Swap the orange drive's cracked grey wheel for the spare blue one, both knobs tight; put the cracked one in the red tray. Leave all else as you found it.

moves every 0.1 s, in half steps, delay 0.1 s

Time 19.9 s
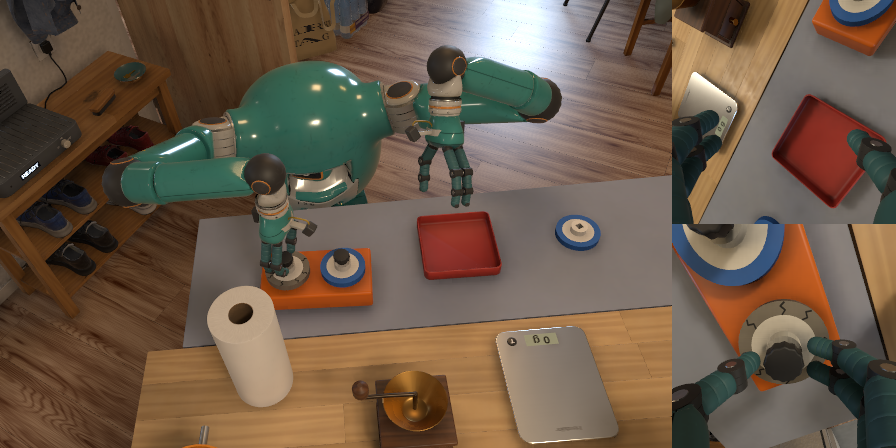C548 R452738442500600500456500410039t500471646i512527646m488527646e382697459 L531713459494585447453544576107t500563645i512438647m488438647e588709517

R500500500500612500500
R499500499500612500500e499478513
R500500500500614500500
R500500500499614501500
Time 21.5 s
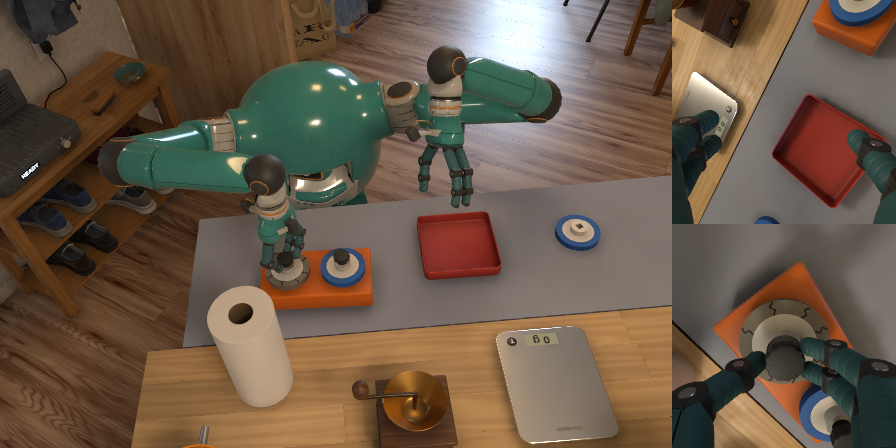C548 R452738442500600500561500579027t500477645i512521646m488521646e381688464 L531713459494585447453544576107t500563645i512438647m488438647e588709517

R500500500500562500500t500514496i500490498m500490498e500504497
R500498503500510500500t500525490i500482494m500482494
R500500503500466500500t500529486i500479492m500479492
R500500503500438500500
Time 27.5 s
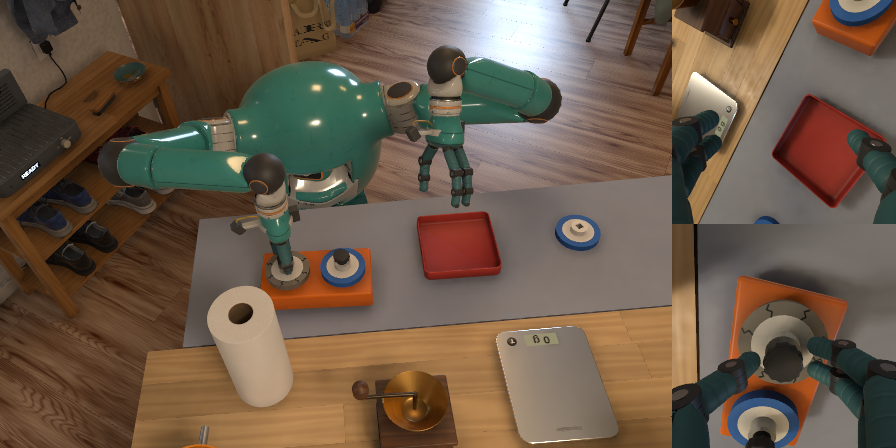C548 R451738442500600500492500600039t500471646i512527646m488528646e381688464 L531713459494585447453544576107t500563645i512438647m488438647e588709517

R500500500499614501500t500511500i500489500m500489500
R500502500500614500500t500507498i500495499m500495499e500504497
R500500500500612500500t500502500i500499500m500498500
R500500500501604501500t500503499i500499500m500499500
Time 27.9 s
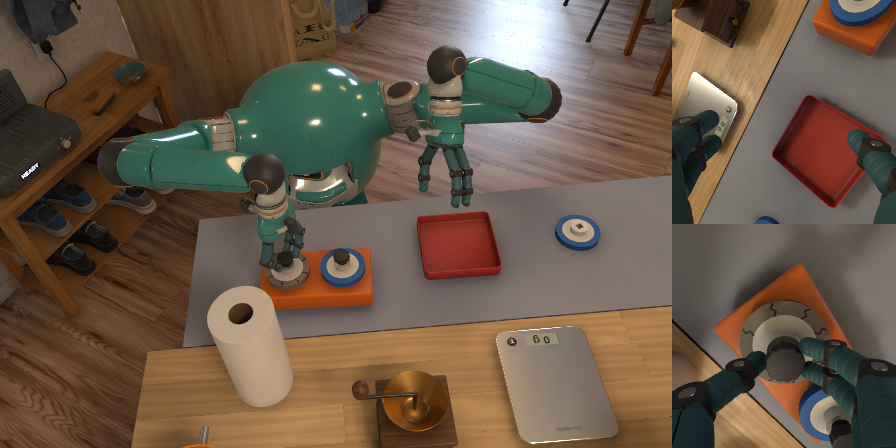C548 R451738442500600500568500573027t500478645i512521646m488522646e381689464 L531713459494585447453544576107t500563645i512438647m488438647e588709517

R500498500500562500500t500514496i500490498m500489498
R500500500500512500500t500524490i500481494m500481494
R500500500500468500500t500529486i500478491m500478491
R500500500500438500500t500527487i500480492
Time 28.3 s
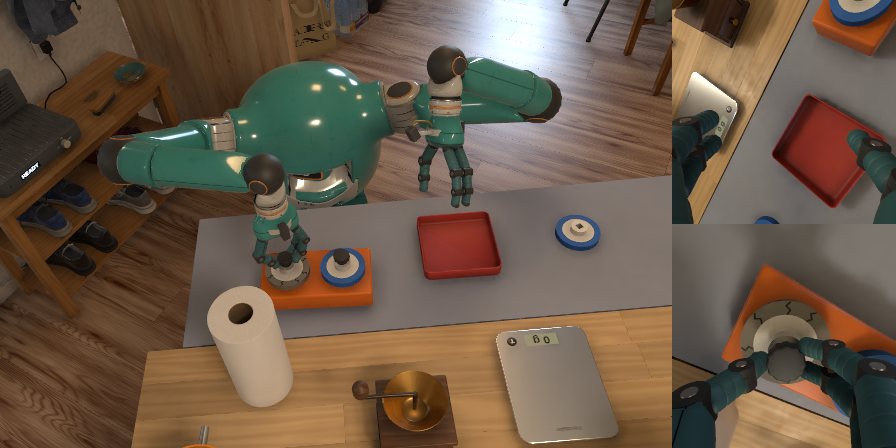C548 R451738442500600500583500556022t500480645i512519646m488520646e381688465 L531713459494585447453544576107t500563645i512438647m488438647e588709517

R501500501500412500500t500526488m500480492
R500500503500396500500t500525489i500481493
R500500503501388499500t500524489m500481493e498516490
R500500503501386499500i500482493
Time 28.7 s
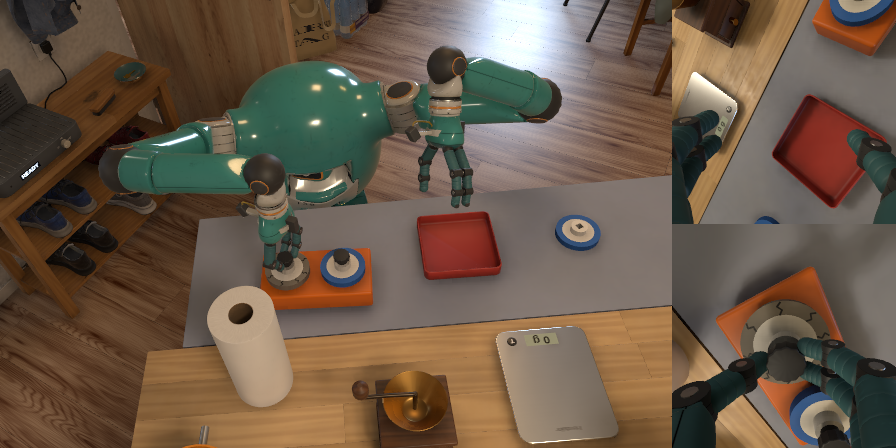C548 R451738442500600500520500598022t500480645i512519646m488519646e381692462 L531713459494585447453544576107t500563645i512438647m488438647e588709517

R500500503500386500500m500482493e501512493
R500500503500386500500
R497500503500386500500t500523490i500483494e501512493
R497500503500388500500
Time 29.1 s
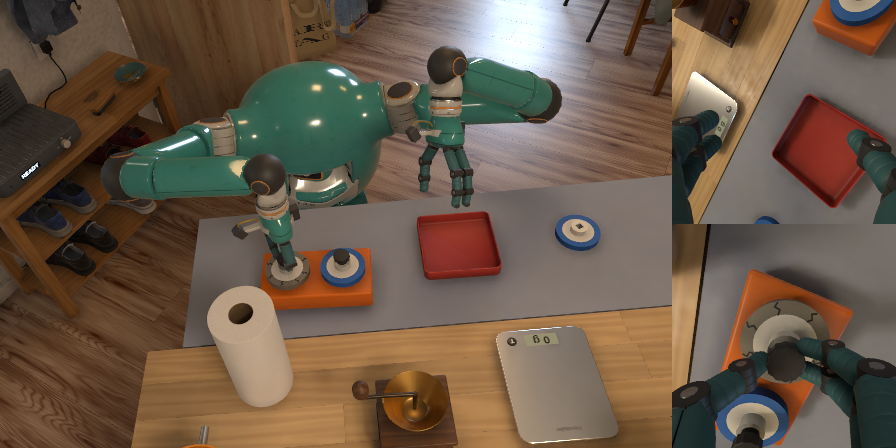C548 R452738442500600500441500581022t500480645i512519646m488519646e381695460 L531713459494585447453544576107t500563645i512438647m488438647e588709517

R497500503500386500500
R497500503500386500500m500483494e500516492
R497500503500386500500
R496500502500388500500
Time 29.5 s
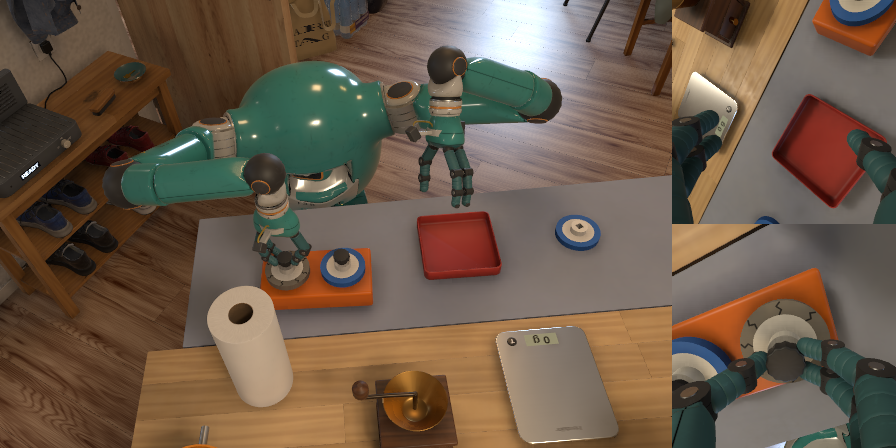C548 R452738442501600500402501521022t500480645i512519646m488519646e381698459 L531713459494585447453544576107t500563645i512438647m488438647e588709517

R496500502501388501500
R497500500501386501500e504512493
R497500500500386500500
R497500500500386500500t500522490i500484494m500484494e499504499
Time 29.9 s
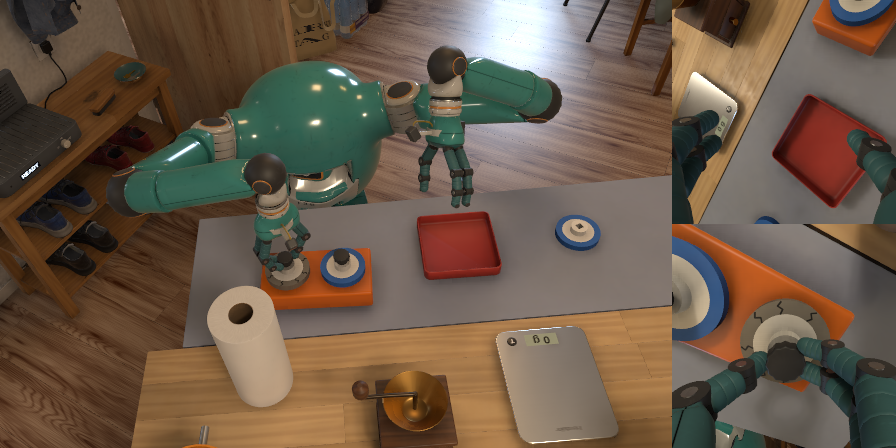C548 R452738442500600500426500433022t500480645i512519646m488519646e382702456 L531713459494585447453544576107t500563645i512438647m488438647e588709517

R497500500500388500500e497490506
R497500500500388500500
R497500500501386499500e497502500
R499500499501386499500e499498501
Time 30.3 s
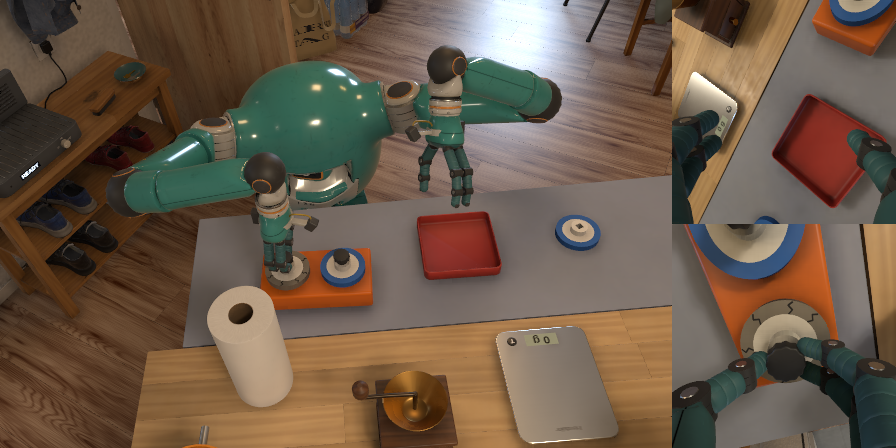C548 R452738442500600500500500400022t500480645i512519646m488519646e382702457 L531713459494585447453544576107t500563645i512438647m488438647e588709517

R499498499500388500500e500500500
R499496499500388500500e501496501
R500496500500386500500
R500494500501394499500e503506497
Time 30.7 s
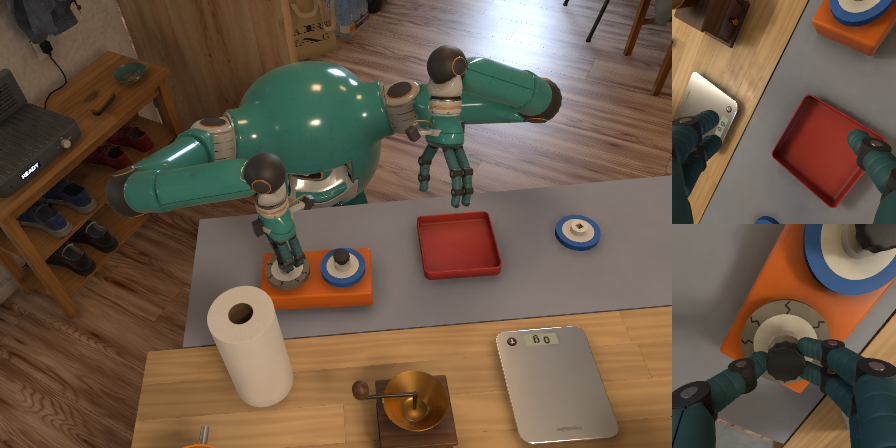C548 R451738442500600500574500433022t500480645i512519646m488519646e382702457 L531713459494585447453544576107t500563645i512438647m488438647e588709517

R501496499501434499500
R501496499500476500500
hold
hold
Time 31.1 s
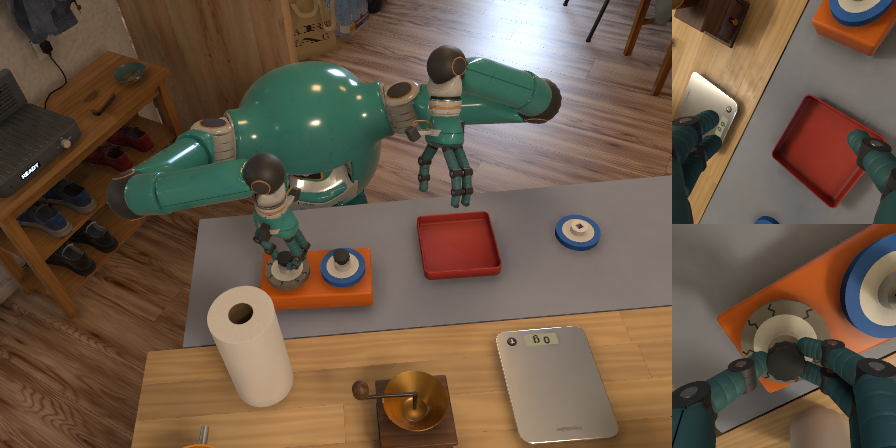C548 R451737442500600500590500457022t500480645i512519646m488519646e383703456 L531713459494585447453544576107t500563645i512438647m488438647e588709517

R500498500499496499500t500517494i500488496m500488496
R500500500499494499500t500506498i500496499m500496499
R501502499500498500500t500499500i500501500m500501500
R501502499501508501500t500498500i500502500m500502500
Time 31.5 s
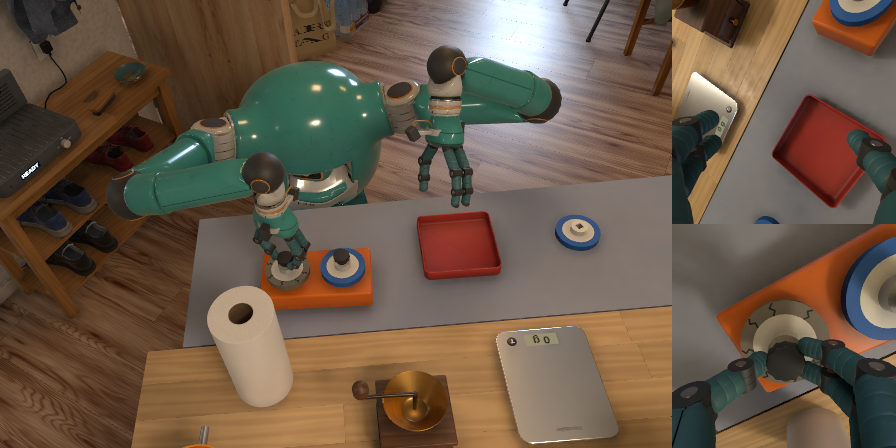C548 R451738442500600500591500459024t500478645i512520646m488520647e382703456 L531713459494585447453544576107t500563645i512438647m488438647e588709517

R500502500501540501500t500497500i500503500m500503500
R500502500500572500500t500497500i500504500m500504500
R500500500499596501500t500494500i500506500m500506500e497482509
R500500500499608501500t500496500
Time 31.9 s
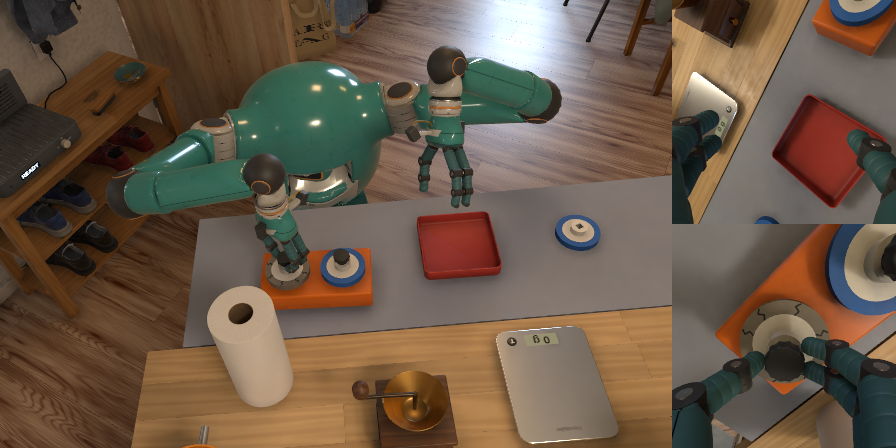C548 R451738442500600500571500429031t500475645i512523646m488523647e382702456 L531713459494585447453544576107t500563645i512438647m488438647e588709517

R500500500500612500500
R500502500500612500500e495480512
R500498500500612500500
R500498500500612500500
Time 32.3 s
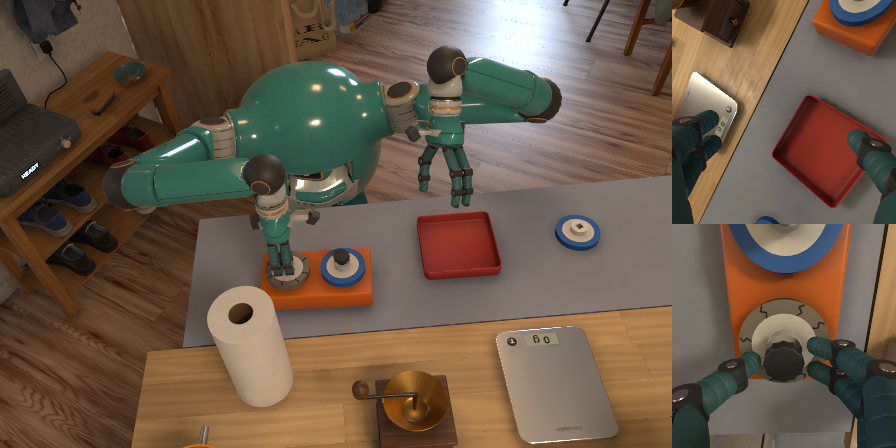C548 R451738442500600500486500401038t500472646i512527646m488527647e381697459 L531713459494585447453544576107t500563645i512438647m488438647e588709517

R500500500500614500500e498482511
R500500500499614501500
R500500500499612501500
R500500500500612500500e500480511
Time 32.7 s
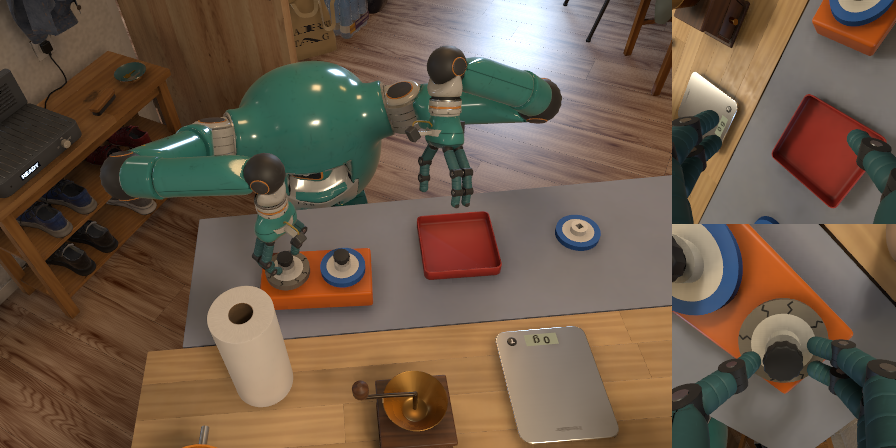C548 R451738442500600500417500444039t500472645i512527646m488527647e381693461 L531713459494585447453544576107t500563645i512438647m488438647e588709517

R499500499500614500500
R499500499499614501500
R500500500499612501500e502480513
R500500500500612500500e502490507
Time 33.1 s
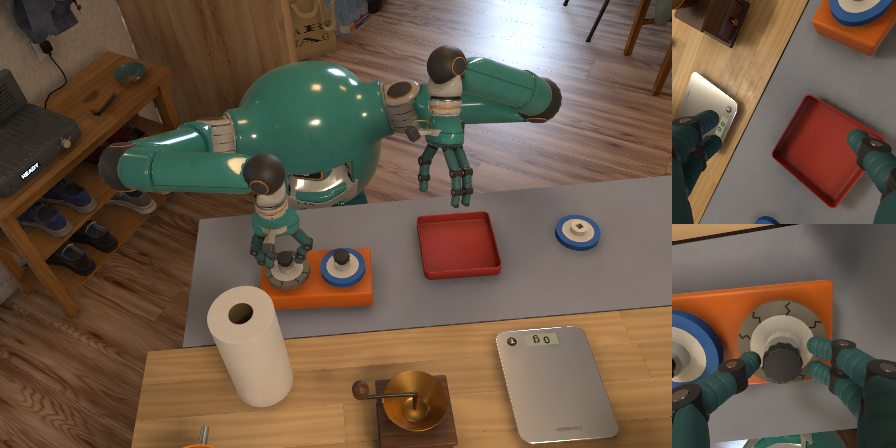C548 R451738442500600500403500523039t500472646i512527646m488527647e381689464 L531713459494585447453544576107t500563645i512438647m488438647e588709517

R500500500500614500500
R500500500500614500500e500500500
R500498500500612500500
R500502500500612500500e500498500
